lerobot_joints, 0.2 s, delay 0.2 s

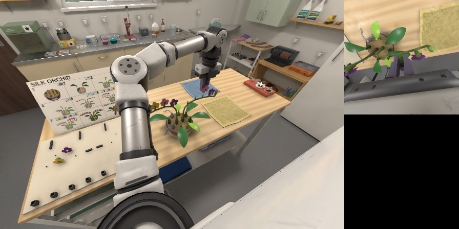R joints 7 113 93 73 67 95 -81, 655 -418 243, -1 3 -100, 0 -100 -3, 12. Torso joints 662. Base. Camera 242 -36 605, 62 -31 -72, -45 -89 0
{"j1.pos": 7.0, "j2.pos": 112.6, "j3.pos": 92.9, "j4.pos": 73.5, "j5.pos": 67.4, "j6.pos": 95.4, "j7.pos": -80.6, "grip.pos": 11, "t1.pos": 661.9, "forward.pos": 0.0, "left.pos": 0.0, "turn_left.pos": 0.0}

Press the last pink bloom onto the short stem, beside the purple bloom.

{"j1.pos": 6.9, "j2.pos": 111.9, "j3.pos": 93.3, "j4.pos": 74.0, "j5.pos": 67.7, "j6.pos": 94.7, "j7.pos": -80.6, "grip.pos": 0, "t1.pos": 661.9, "forward.pos": 0.0, "left.pos": -0.1, "turn_left.pos": 0.0}
